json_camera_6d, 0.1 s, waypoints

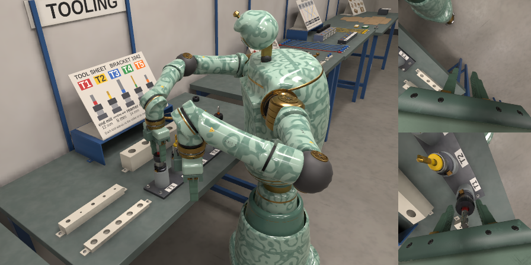R -149 82 1186, 2 87 49, 59 38 -71, 52. L -14 154 837, 3 88 48, 4 48 -88, 30. Base. Camera 1602, -4 -88 -48
{"right": {"position": [-0.149, 0.082, 1.186], "rotation": [0.807, -0.304, 0.506, 0.590, 0.380, -0.713], "gripper": 0.052}, "left": {"position": [-0.014, 0.154, 0.837], "rotation": [0.998, -0.052, 0.022, 0.044, 0.480, -0.876], "gripper": 0.030}, "base": [0.000, 0.000, 0.000]}

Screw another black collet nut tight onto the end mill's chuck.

{"right": {"position": [-0.149, 0.082, 1.186], "rotation": [0.790, -0.314, 0.527, 0.612, 0.368, -0.700], "gripper": 0.052}, "left": {"position": [-0.014, 0.153, 0.836], "rotation": [0.999, -0.045, 0.026, 0.045, 0.487, -0.872], "gripper": 0.030}, "base": [0.000, 0.000, 0.001]}
